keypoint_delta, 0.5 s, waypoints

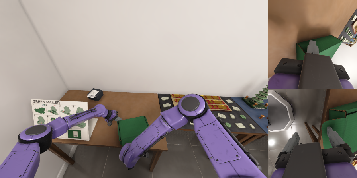R -30 704 209, -6 96 27, -20 -28 94, 93. L -111 708 462, 62 77 14, 75 -64 16, 0. Base. Camera 765, 0 63 78, 100 0 0

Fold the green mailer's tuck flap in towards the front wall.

R491468541503499486501504497 L502502497503497499496503497 B500500500
